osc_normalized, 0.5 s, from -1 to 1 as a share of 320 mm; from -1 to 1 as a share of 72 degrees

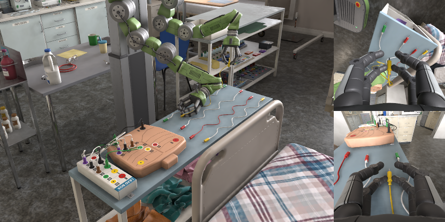R 497 -198 26, -7 -94 -34, -100 8 0, 22, tips 18 -19 147, 18 19 146, -18 12 145, -18 -11 144. L 484 226 167, 15 -31 -94, 91 42 0, 23, tips 18 20 147, 18 -20 146, -18 -11 145, -18 12 145. Base. Camera 1481 -1341 855, -61 63 -48, 73 68 -3

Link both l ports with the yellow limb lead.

[-0.006, -0.009, 0.108, 0.126, -0.031, -0.024, 0.65, 0.000, 0.000, 0.000, 0.000, 0.000, 0.000, -0.005, 0.003, 0.000, 0.003, 0.000, -0.002, -0.002, -0.014, 0.002, 0.000, 0.000, 0.000, 0.63, 0.000, 0.000, 0.000, 0.000, 0.000, 0.000, 0.000, 0.000, 0.000, 0.000, 0.000, 0.000, 0.000, 0.000, 0.000]
